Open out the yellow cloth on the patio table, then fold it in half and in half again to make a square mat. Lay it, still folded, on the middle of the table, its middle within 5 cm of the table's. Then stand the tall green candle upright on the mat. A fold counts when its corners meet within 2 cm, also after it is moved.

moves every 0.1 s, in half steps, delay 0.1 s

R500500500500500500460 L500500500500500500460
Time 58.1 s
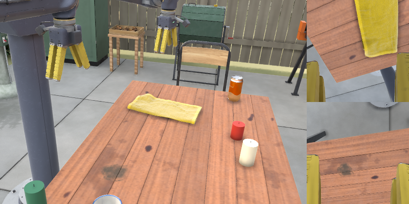C526 R435586477500600500545500589110e371532420 L518592583500600500455500411110e498546666

R503504497500508500460 L507506498500500500460
R508508494500518500460 L517514493500500500460
R518514491500534500500 L529526486500498500460
R523518486500548500460 L541536482500496500460
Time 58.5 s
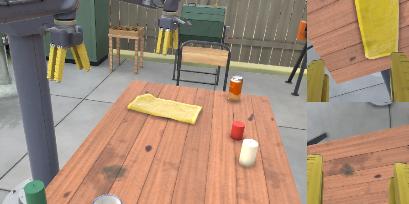C526 R437587476500600500553500585097e371533420 L520594582500600500455500411091e498547665

R528522484500558500460 L551546476499496497460
R531526482500562500460 L558552474499496497463
R531526482500562500470 L563554474
R531526480498564499500 L563554472499496497500e497542449
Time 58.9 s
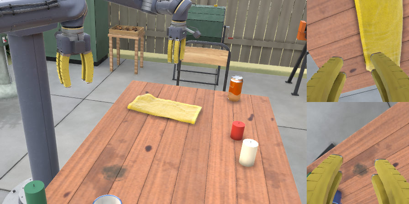C526 R443592472500600500586500550038e374539422 L533605576500600500457500410036e499554655

R531524482498564499500 L563554472499496496500e496542446
R531524482501562498500e511538512 L563556474499496496500
R531526482501562498500e509540511 L563554472499496496500
R529526482500564500500e511536512 L563554472499496496500
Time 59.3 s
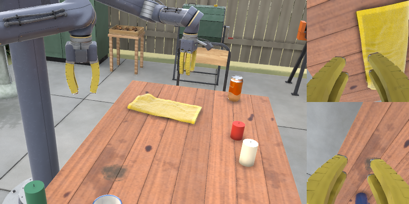C526 R450598468500600500600500506036e376546424 L546617571501600499460500408036e498562643

R531524482498564499500e515532513 L563554472499496496500
R531524482498564499500 L563554472499496497500
R531526482498562499500 L563556472499496497500
R531526482500562500500 L561558473499496496500
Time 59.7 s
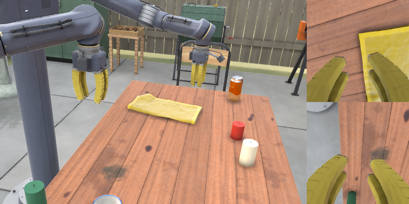C526 R455602465499600500594501466036e379551426 L558626566501600499462499407036e497564631

R531526482501562498500e513516511 L548560479
R528524484499560497500 L529562486
R524518484498550499500 L514556494
R518514489500536500500e509502505 L505544497
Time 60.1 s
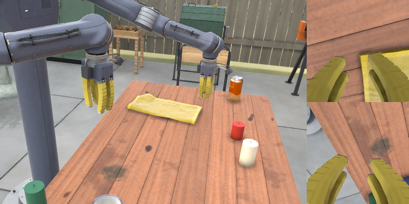C526 R462608461500600500568500426036e383556429 L566641562502600499464499407036e495565610

R511508493500522500500e504492499 L503524499
L500510500
hold
hold
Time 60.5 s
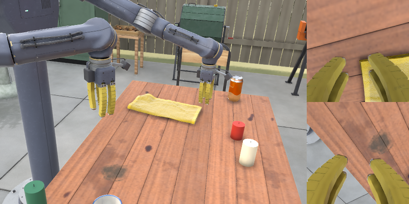C526 R464609460499600500560501420036e383555429 L566644562503600499464500407036e494566608

L498502499
L484508503502500501500
L469516507506500502500
L462532509508500502500
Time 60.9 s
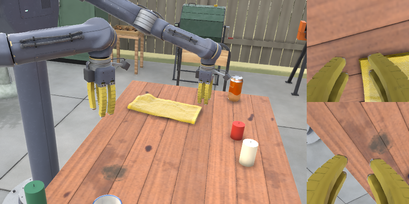C526 R464609460500600500560500420036e383555429 L563645562503600501464502407036e494569612

L464542508
L477540505503500503500
L492530504501500503464
L498516493500500500500
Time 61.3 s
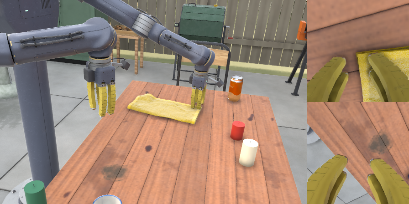C526 R464609460500600500560500420036e383555429 L558653564501600503464504407036e492573614

L497506489
L496504492
hold
L499504502
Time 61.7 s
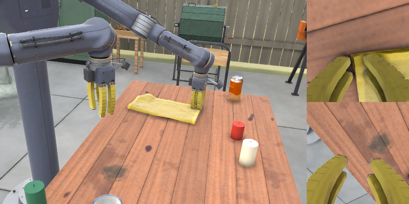C526 R463609460500600500560500420036e383555429 L558654562501600503464503407009e491574612

hold
L500502500
hold
hold
L500498500
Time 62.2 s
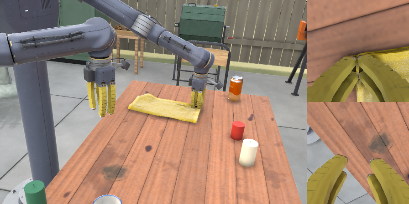C526 R463609460500600500560500420036e383555429 L558654562501600503464503407001e491574612

L500482500
L500464500
L502452501
L501456498
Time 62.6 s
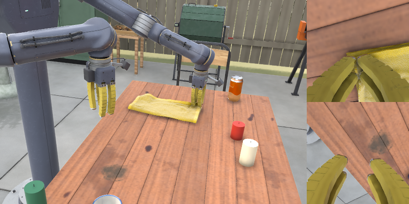C526 R464609460500600500560500420036e383555429 L558649562502600503464504407001e492573614

L500472500
L500490500
hold
L501500498
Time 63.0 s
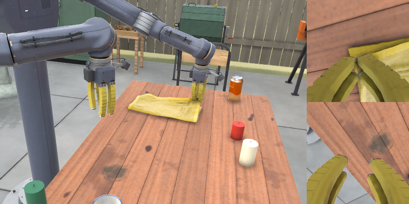C526 R464609460500600500560500420036e383555429 L558644562501600503464504407001e493571617

hold
hold
hold
hold
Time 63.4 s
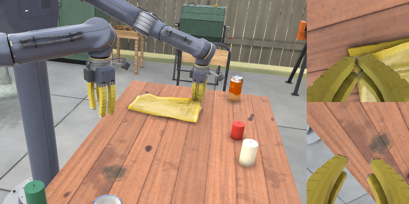C526 R463609460500600500560500420036e383555429 L558644562501600503464504407001e493571617

hold
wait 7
L493486489499502502500
L484470476497506501500
L473452458496510501500e508486509
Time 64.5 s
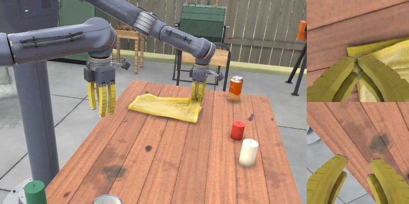C526 R464609460500600500560500420036e383555429 L557642561501600503463503407001e493571617

L462448448495514503500
L453452437497518503500
L447462429499520502500
L444468424499520502500
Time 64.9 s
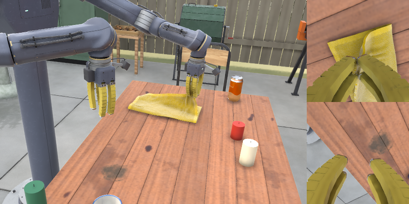C526 R464609460500600500560500420036e383555429 L547632547500600500451501413001e494568616

L444472424499520502500
L443490428500522500500
L441510427500522500500
L442530430499520502500
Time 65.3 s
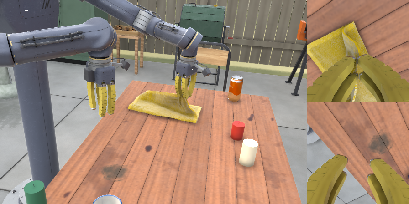C526 R463609460500600500560500420036e383555429 L537629534501600500440501420001e493568609

L444538430499520502500
L443544434500518500500
L446542437500518500500
L457544449500516500500
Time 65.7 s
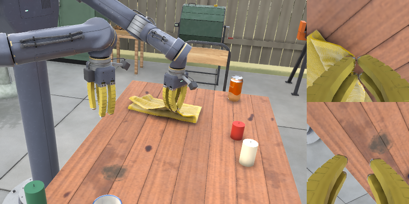C526 R463609460500600500560500420036e383555429 L523638518500600500428500430001e486573595

L470544461498512499500
L479544474498508499500
L481544479498506499500
L484542483500506500500
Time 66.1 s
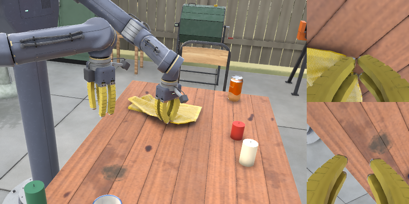C526 R464609460500600500560500420036e383555429 L519646512500600500424500435001e482576589

L488536486500504500534
L495516490
hold
L501492498
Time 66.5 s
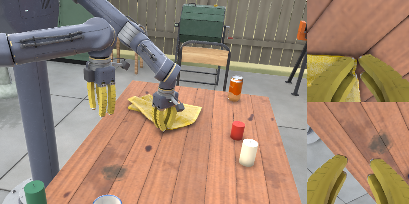C526 R464609460500600500560500420036e383555429 L516652509500600500422500437011e478578585

L500490500
L501476503
L505460504
L510444507500502500500
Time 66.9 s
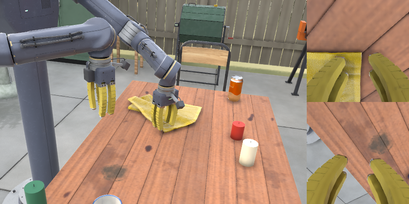C526 R464609460500600500560500420036e383555429 L517647509500600500422500437037e480577587

L513440512500504500500
L524456524500514500500
R503502503 L539476537500526500500
R515508511 L546494546502532501500
